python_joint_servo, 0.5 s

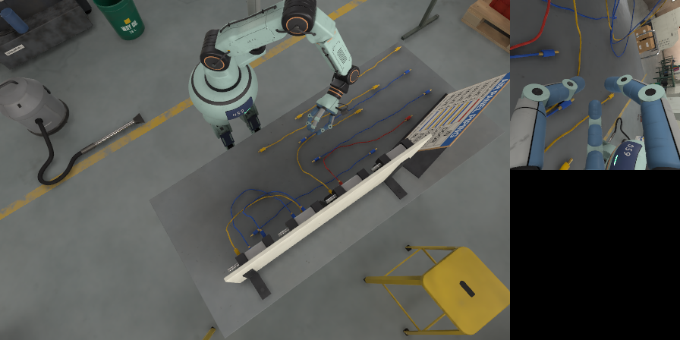R joints -47 47 100 123 -80 35, 416 174 969, 32 -83 -47, -72 -53 45, 29, tips 0 -23 147, 19 11 146, -20 11 146. Torso joints 313. Base. Camera 844 -285 2083, -35 13 -93, 54 84 -8
arm.servo_j([-0.825, 0.829, 1.747, 2.154, -1.396, 0.606])
arm.gripper.move(0.029)
arm.move_thumb(0.000, -0.023, 0.147)
arm.move_index(0.019, 0.011, 0.146)
arm.move_middle(-0.020, 0.011, 0.146)
torso.move(0.313)
base.move(0.000, 0.000, 0.000)

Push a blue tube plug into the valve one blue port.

arm.servo_j([-0.685, 1.109, 1.153, 2.388, -1.578, 0.457])
arm.move_index(0.018, 0.011, 0.146)
